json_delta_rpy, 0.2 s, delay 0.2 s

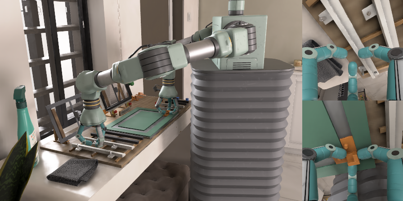R 318 -111 26, 3 2 -100, -93 -37 -3, 23, tips 0 -21 132, 16 9 132, -17 9 132. L 578 319 50, 0 0 -100, -36 -93 0, 23, tips 0 20 133, 17 -10 132, -17 -10 132. Base. Camera 277 1268 504, 9 -96 -28, -100 -8 -3

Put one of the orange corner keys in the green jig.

{"right": {"grip": 0.22, "index": {"index_x": 1.4, "index_y": 0.8, "index_z": -0.1}, "middle": {"middle_x": -1.1, "middle_y": 0.4, "middle_z": -0.1}}}
